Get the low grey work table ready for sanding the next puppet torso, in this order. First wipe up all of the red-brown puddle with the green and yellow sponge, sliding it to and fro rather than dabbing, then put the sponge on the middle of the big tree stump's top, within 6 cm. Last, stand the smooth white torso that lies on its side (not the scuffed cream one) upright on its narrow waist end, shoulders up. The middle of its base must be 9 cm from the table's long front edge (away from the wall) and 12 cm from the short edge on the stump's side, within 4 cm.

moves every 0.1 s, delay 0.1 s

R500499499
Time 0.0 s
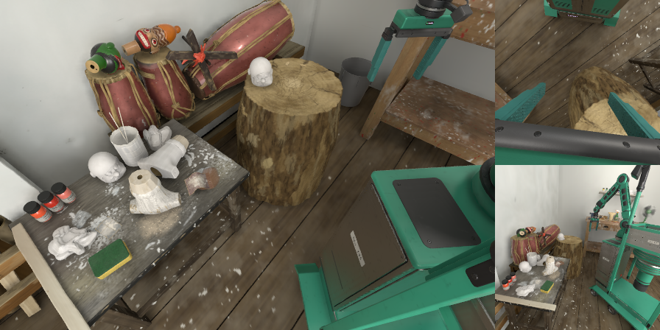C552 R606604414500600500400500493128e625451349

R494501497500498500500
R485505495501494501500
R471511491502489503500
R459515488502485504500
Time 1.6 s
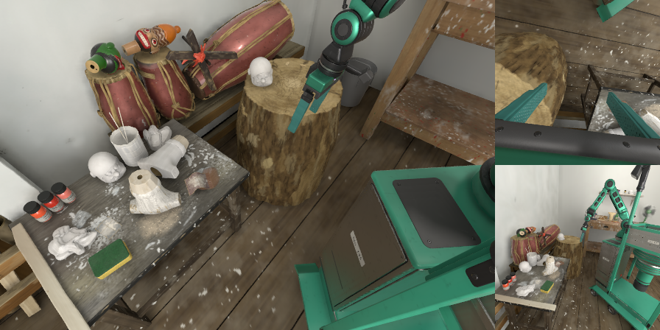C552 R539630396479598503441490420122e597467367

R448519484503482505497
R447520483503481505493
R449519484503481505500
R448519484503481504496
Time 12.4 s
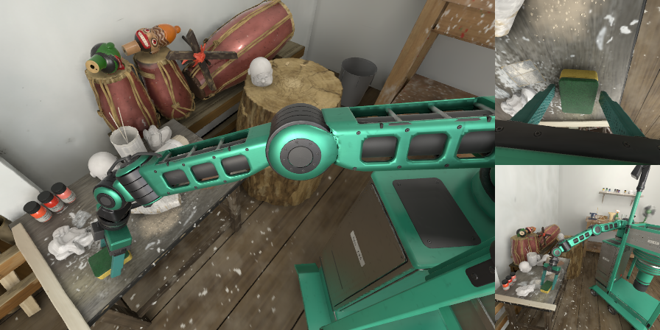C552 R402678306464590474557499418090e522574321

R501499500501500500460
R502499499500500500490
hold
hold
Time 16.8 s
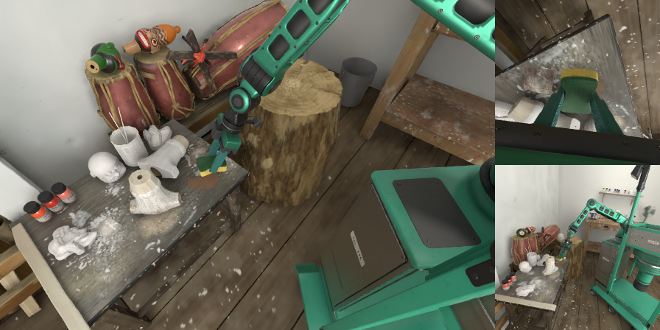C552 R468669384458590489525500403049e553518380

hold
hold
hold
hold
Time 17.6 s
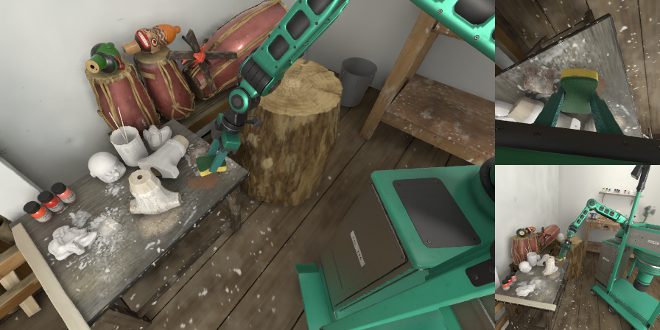C552 R467669385458590489525500403049e553519379

R500509499
R500519499
R500523499
R496519499
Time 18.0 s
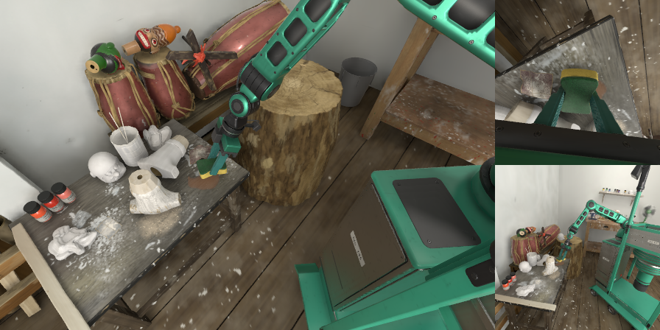C552 R467675384458590489525500403049e552522380

R485511496
R474505492
R467500489
R471500490
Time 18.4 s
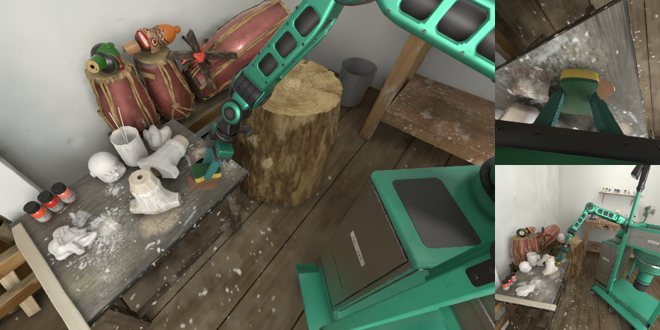C552 R460679383458590489525500403049e548528379

R484500493
R501500496500501501500
R521500498
R534500498e515495518
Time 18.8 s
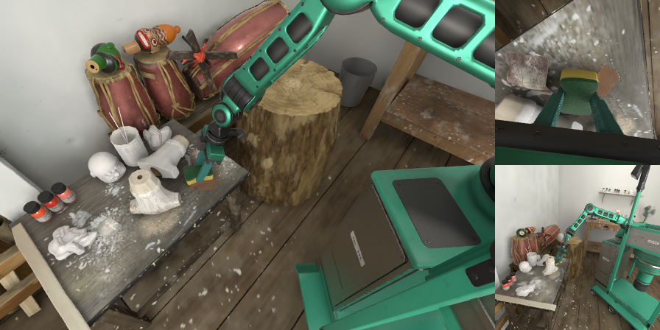C552 R456679381457590489525500403049e545531376

R534500499
R525500497
R506500493
R488500488
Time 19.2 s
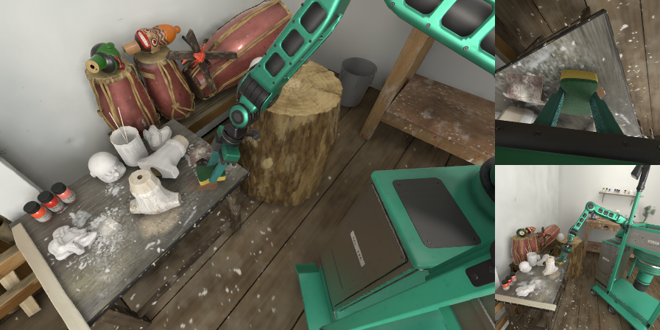C552 R467679380457590489524500403049e550526380

R475500482
R470500480
R478500485
R492500490
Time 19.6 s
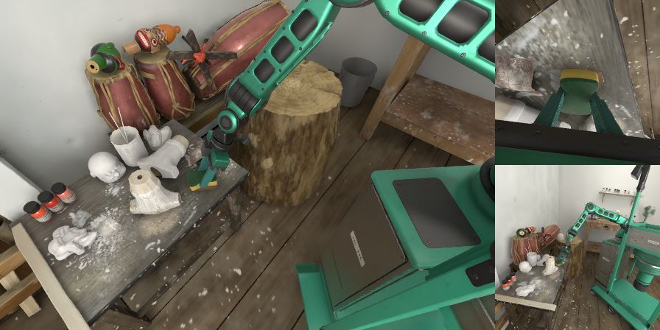C552 R458679374457590489524500403049e546528376

R512500496
R528500497
R535500499
R531500498
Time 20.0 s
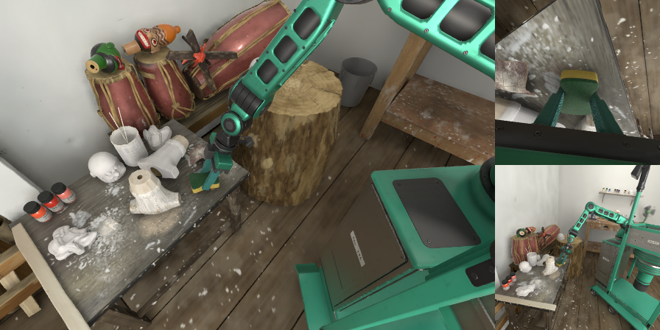C552 R463679373457590489524500403049e546527375

R516500498
R498500496
R480501492
R468500490
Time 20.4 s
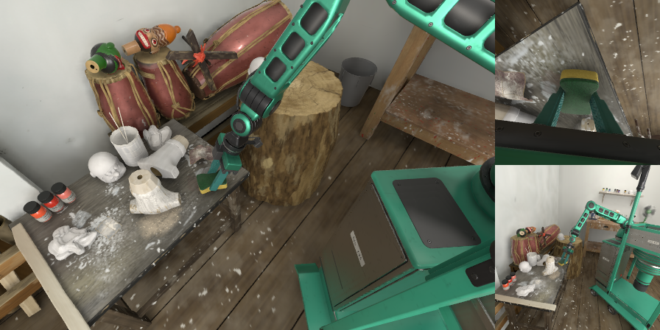C552 R467679372457590489524500403049e548524377

R470500491
R481500496
R500500506
R515500515
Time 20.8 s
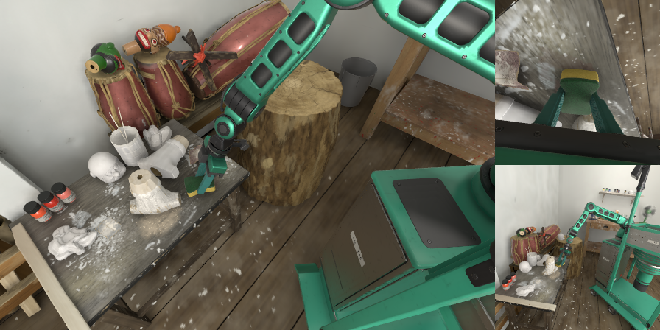C552 R457679369458590489524500403049e544528373

R524498522
R527495523
R526485517
R521475509
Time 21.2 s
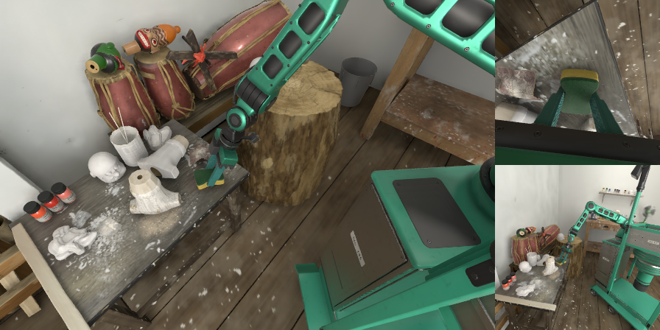C552 R467678378457590489524500403049e548525378

R515473504
R511480503
R506489501
hold
